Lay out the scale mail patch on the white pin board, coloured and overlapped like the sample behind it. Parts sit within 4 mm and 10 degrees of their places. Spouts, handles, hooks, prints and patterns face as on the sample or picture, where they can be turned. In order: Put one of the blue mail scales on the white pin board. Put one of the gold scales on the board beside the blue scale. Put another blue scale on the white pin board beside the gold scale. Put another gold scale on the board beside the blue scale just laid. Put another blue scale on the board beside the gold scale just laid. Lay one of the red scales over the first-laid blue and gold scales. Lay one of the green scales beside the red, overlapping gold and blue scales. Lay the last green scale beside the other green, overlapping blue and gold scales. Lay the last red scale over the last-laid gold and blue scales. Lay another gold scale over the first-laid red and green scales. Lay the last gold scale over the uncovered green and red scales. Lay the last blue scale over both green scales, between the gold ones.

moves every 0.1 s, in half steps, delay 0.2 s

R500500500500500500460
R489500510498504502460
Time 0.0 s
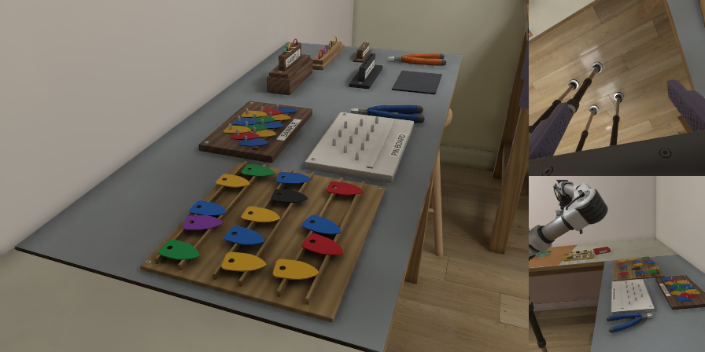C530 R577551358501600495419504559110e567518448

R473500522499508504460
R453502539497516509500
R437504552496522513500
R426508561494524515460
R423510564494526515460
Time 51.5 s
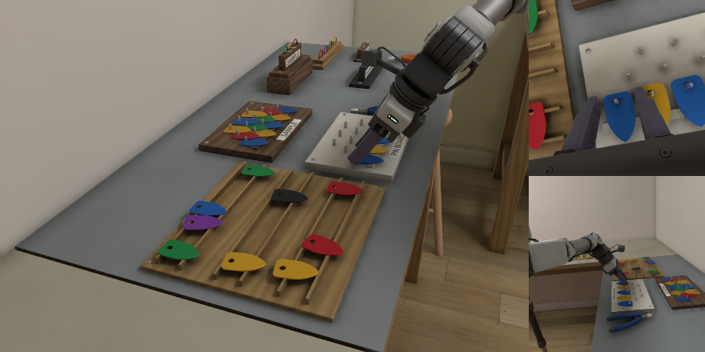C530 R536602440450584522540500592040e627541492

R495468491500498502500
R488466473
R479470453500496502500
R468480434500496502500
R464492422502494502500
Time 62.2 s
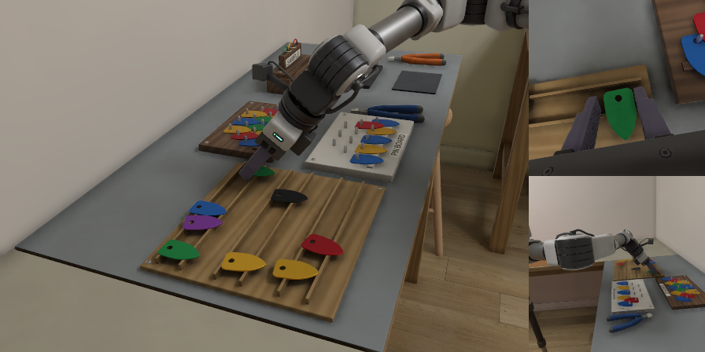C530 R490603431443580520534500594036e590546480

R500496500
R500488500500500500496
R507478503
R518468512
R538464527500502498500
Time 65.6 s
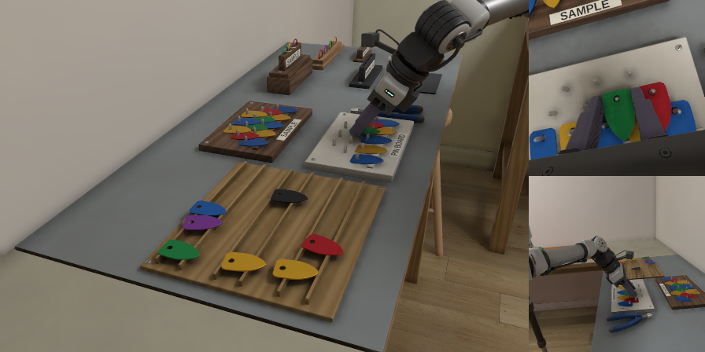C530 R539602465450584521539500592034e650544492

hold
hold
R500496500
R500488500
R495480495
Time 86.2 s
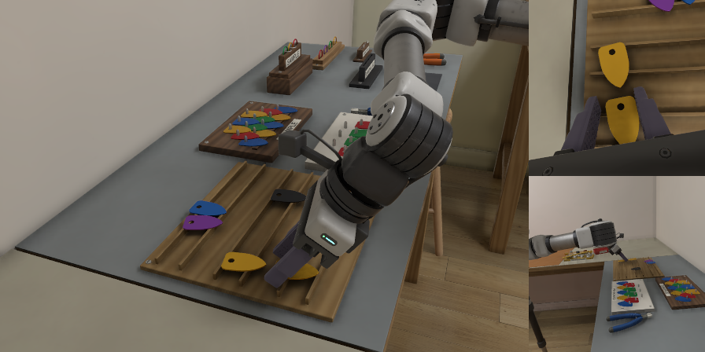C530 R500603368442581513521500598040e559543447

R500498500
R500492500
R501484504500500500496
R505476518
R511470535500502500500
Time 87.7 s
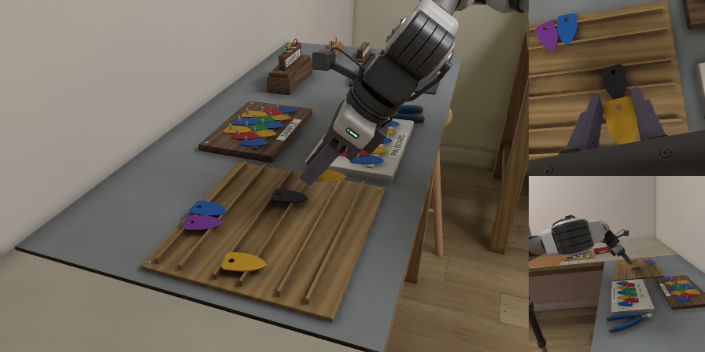C530 R514593411446582516529500596033e590536478

R536500608500504498500
R536500608500506498500
R535502610499506496500
R535504610499506496500
R534508608500506498500e597506510
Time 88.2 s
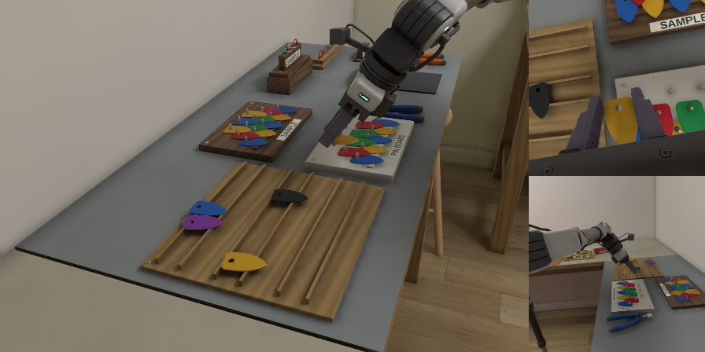C530 R523593440448583518533500594033e618538490

R534510606500506498500
R532512594
R526514579500504498500
R518518554
R511518531
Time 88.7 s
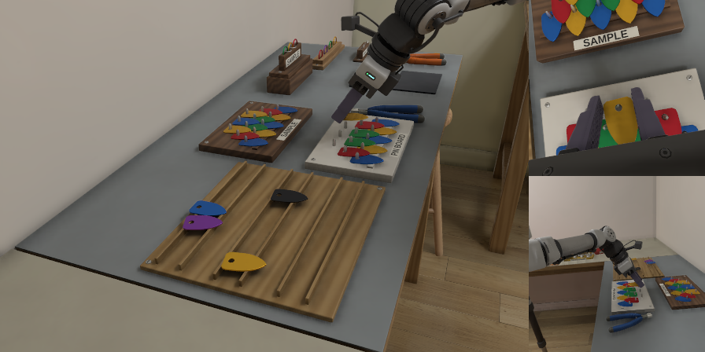C530 R531595466450584519537500593033e642541493

R504512514
R501504504500502500500
R500500500
hold
R500500500
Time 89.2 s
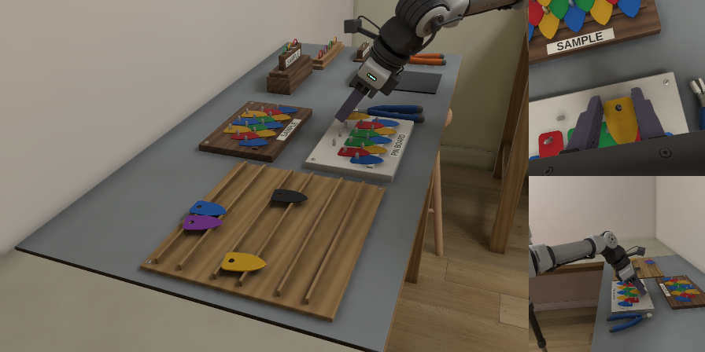C530 R533598472451585520538500592033e648543493

R498508502500504498500
R498516502501510496500
R498520502
R500518500
R500514500
R500510500
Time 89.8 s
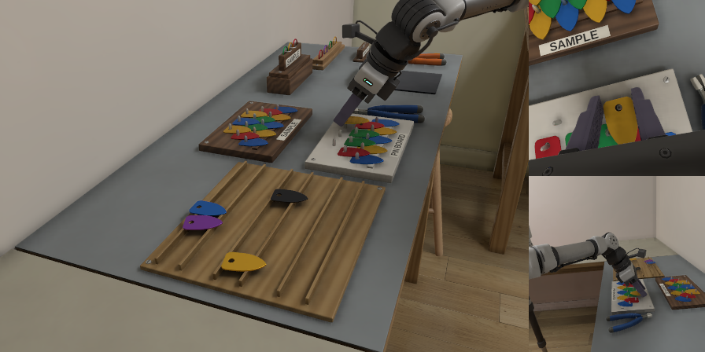C530 R533601473453586523542499591033e645543493

hold
hold
hold
R500500500498500500510
R500500500498500500507
hold
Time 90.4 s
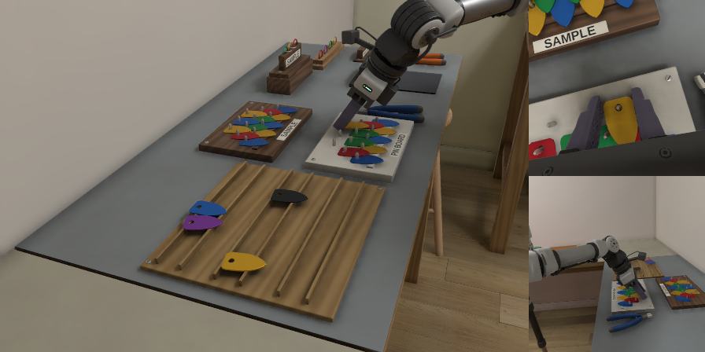C530 R533603473453585523542499591033e645545493

hold
hold
hold
R500496500
R500488500
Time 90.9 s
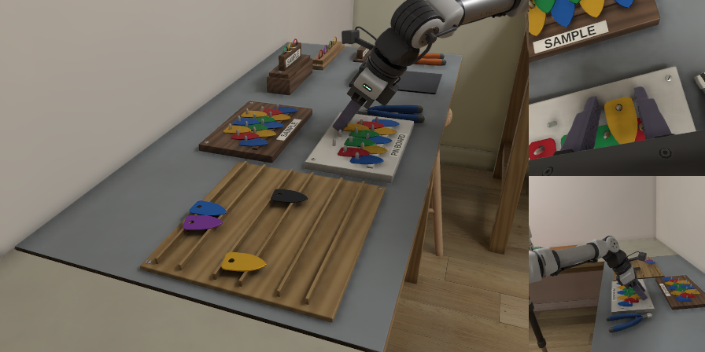C530 R533603473453586522542500591040e645545493

R497480492
R489472477502498502500
R477470453502496502500
R467474428500494502500
R456480407500494502500
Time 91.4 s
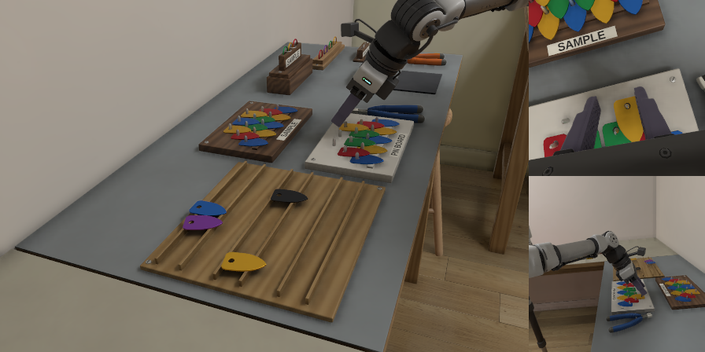C530 R532598470452585522542499591040e644543493

R451486400501494504500
R450490396501492504500
R450492396501492504500
R450494394501492504500e397484473
R448496394501492504500e396490467
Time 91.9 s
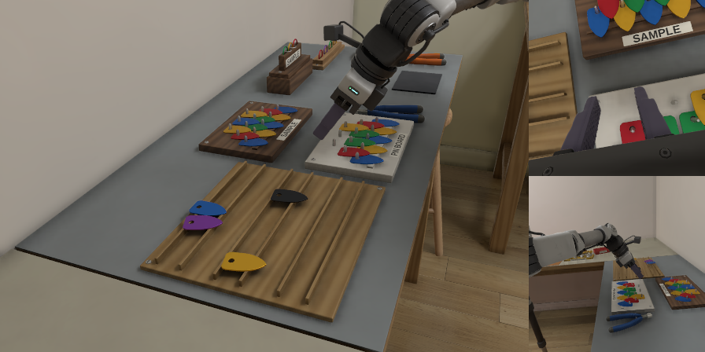C530 R520594445449584520536500593040e623540492

R450496396501494504500e397496461
R450498396500494502500e396500451
R450500396500492502500e401496444
R450500394501492504500e406500441
R450500396501492504500
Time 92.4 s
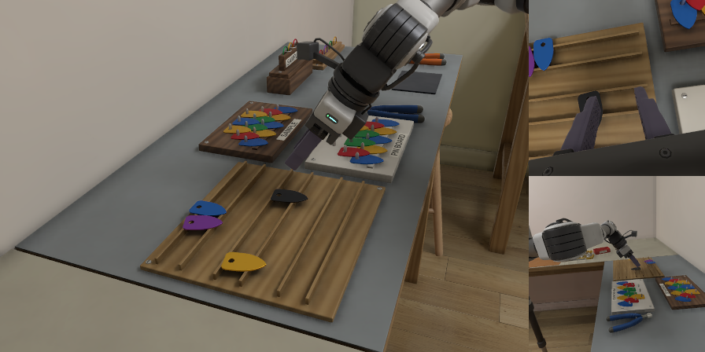C530 R507593418446582517530500595040e596538482

R450504396501492504500
R450506396501492504500
R450506394501492504500
R453508402501494504500
R461512415501494504500
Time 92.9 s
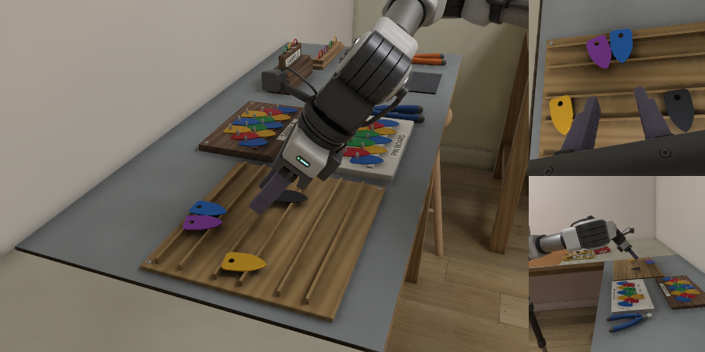C530 R494594390442580514524500597040e573539465

R470514436
R480516459498496502500
R489512477
hold
R500502498
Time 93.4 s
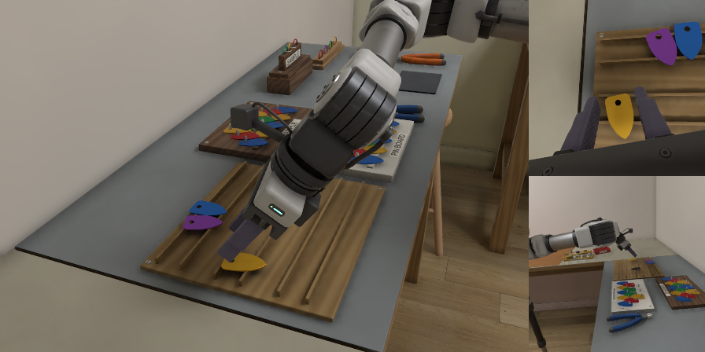C530 R486597373440579512520501598040e560542448

hold
hold
R502510502502500498500
R504520501
R504524501
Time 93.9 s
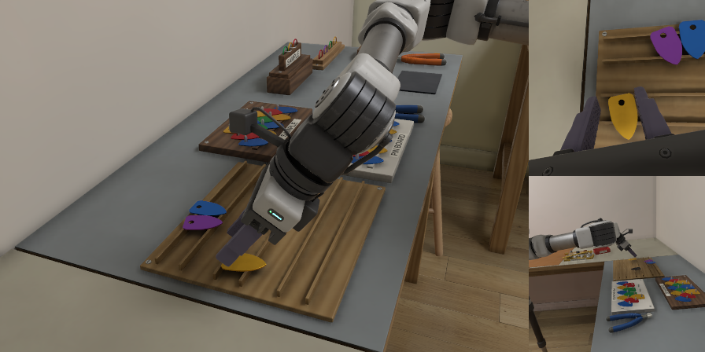C530 R486598372440579511519501598040e560542448

R502520500
R500514500
R500508500
hold
hold
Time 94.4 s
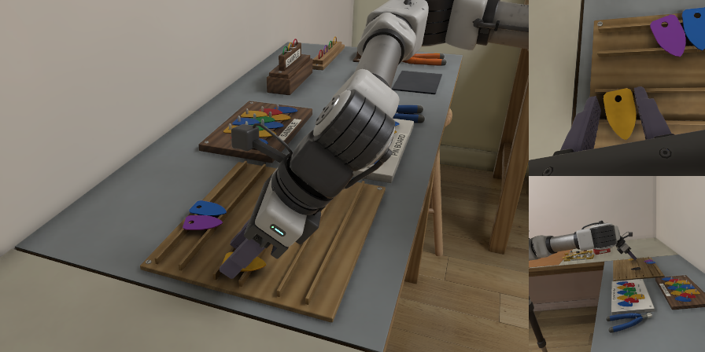C530 R486603372440579512519500598040e559545448

hold
R500500500500500500490
hold
hold
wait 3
R500496500500500500496
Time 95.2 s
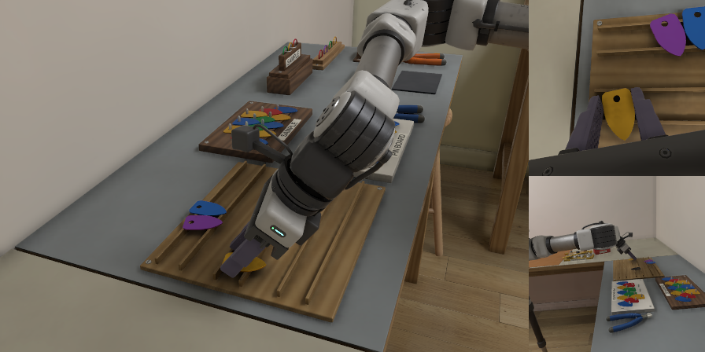C530 R486603372440579512519500598034e559545448

R500490500
R503480508
R509472521
R520468541500504498500
R533470562500506498500
R542478581500506498500
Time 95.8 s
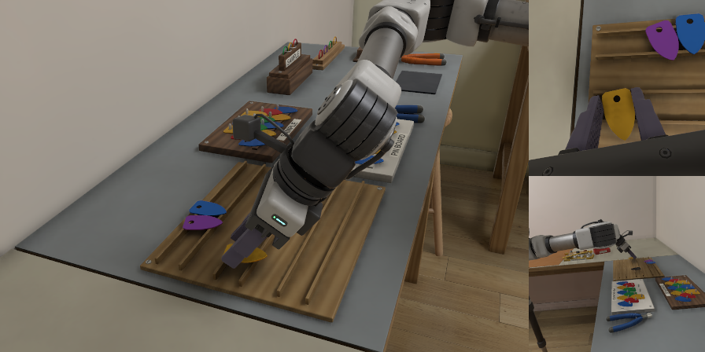C530 R487599374440579512519500598034e561543449

R548484592500506498500
R549488596499506496500e569480571
R549490596499506496500e575482568
R548494594499508496500
R548496594500508498500
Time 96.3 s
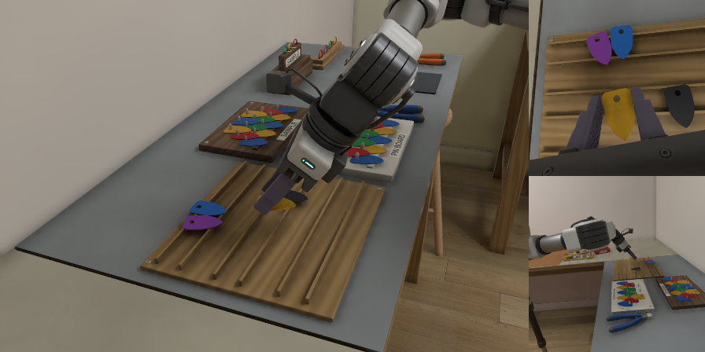C530 R498594395442581514524500597034e575539466

R549498596500506498500
R551498596500506498500
R551500596499508496500
R549502596499508496500
R549506596499506496500
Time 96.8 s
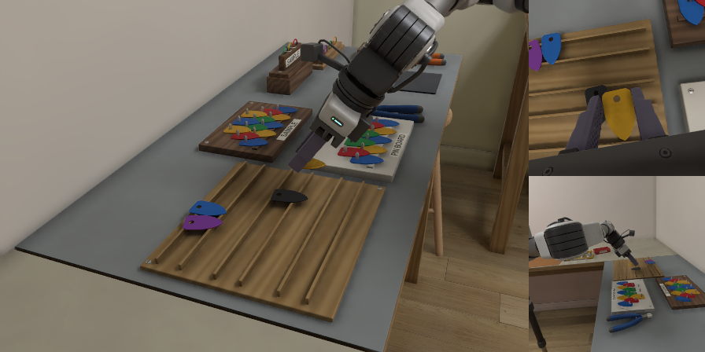C530 R511592420445582517530500595034e597537483

R548508594500506498500
R545510588500506498500
R540514577500506498500
R531518558500506498500
R519520536
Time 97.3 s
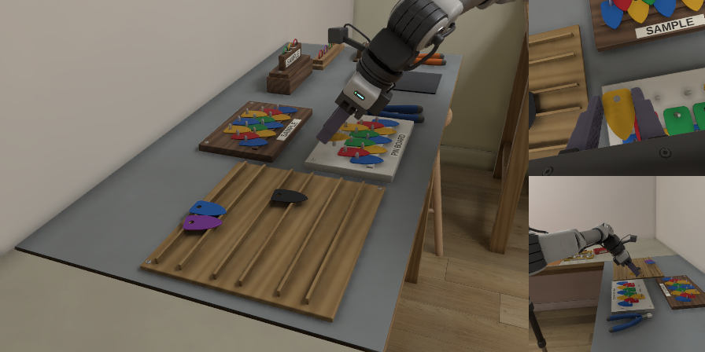C530 R523594444448583520536500593034e623539491

R509516519
hold
hold
hold
R502510500500502500500
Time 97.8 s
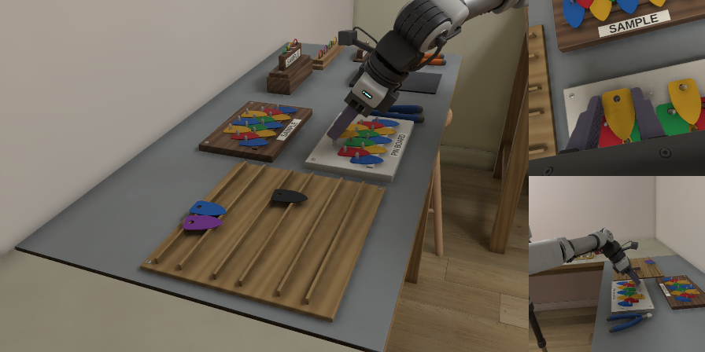C530 R528598453449584521538500592034e632542493

R502518502
R500522502500502498500e496502501
R500520502
R500514500500500500500
R500510500
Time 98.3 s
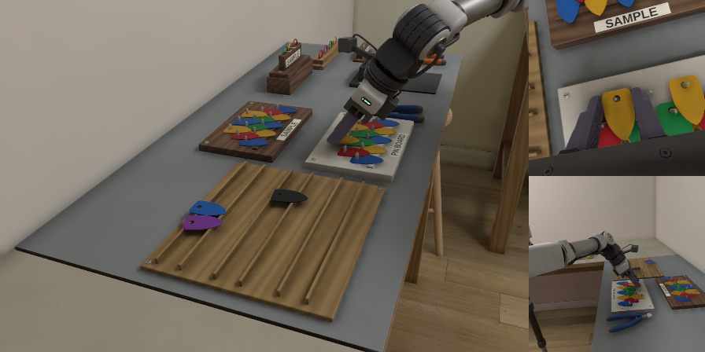C530 R528601454450584521539500592034e632543493

R500504500
hold
hold
R500500500500500500510
R500500500500500500506
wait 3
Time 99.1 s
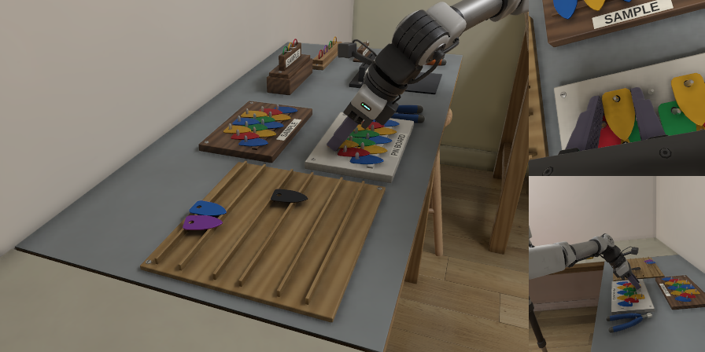C530 R528603454450584521539500592034e631544493

hold
R500496500
R500488500
R493478495
R484470484
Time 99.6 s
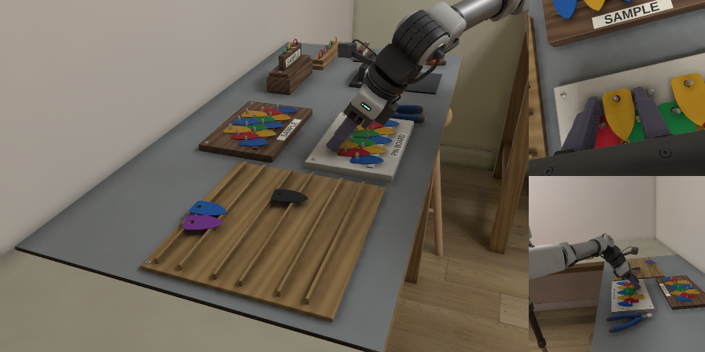C530 R528603454450584521539500592040e631544493

R463468467500500502500
R442472450503498504500
R426480434
R416486425501498504500
R414490422501498504500
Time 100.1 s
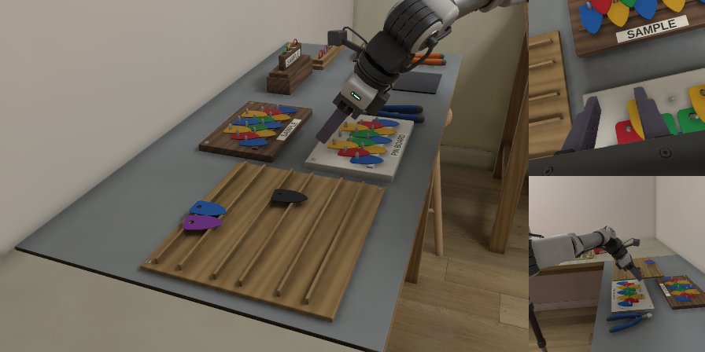C530 R521596447449583522539500592040e622540491

R414494422503498504500
R414496422503500504500
R414500422501500504500
R414504422501498506500
R412506422
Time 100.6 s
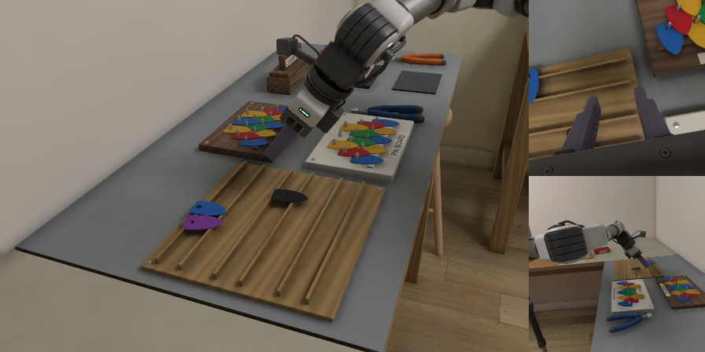C530 R499593427446581522538499593040e592540480

R419510429501498504500
R430514438501498504500
R447516453501498504500
R465518471
R482514487
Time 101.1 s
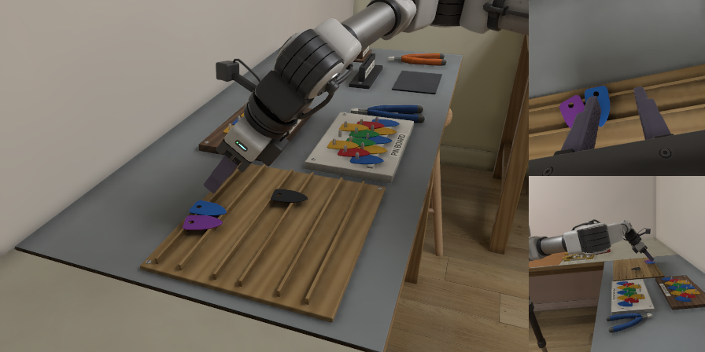C530 R477595408444580522537500593040e571543463

R493508495
hold
hold
hold
R511504521510500499500
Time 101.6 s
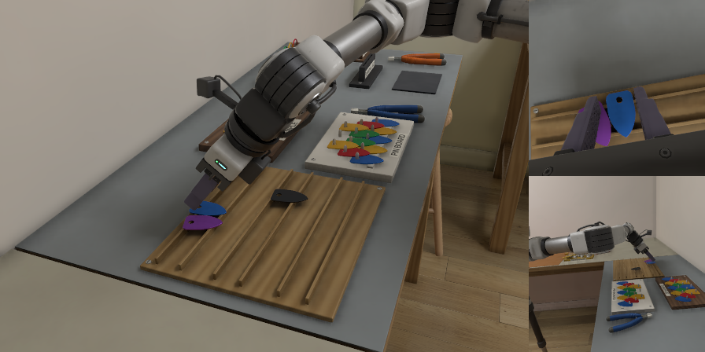C530 R472598404443579522536500593040e567545459

R522508539518500495500
R517510532516500496500
R506512513510500497500
R500512500
R500508500
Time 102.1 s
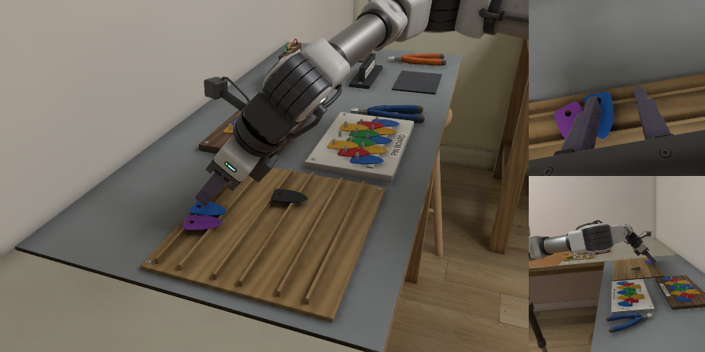C530 R475600409444578529536491593040e568543460

R503504506
R506502511
R506502513
R506502515
R506502515
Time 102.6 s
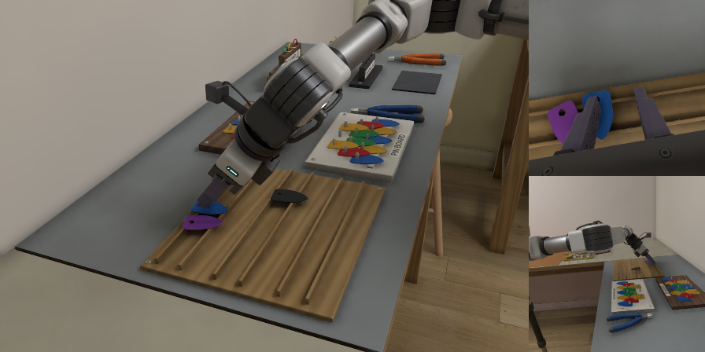C530 R476601410445578530536490593040e568543460

R504502516
R503496510
R500490498500500500500
R490484475490500503500
R481482456481500507500e490502489
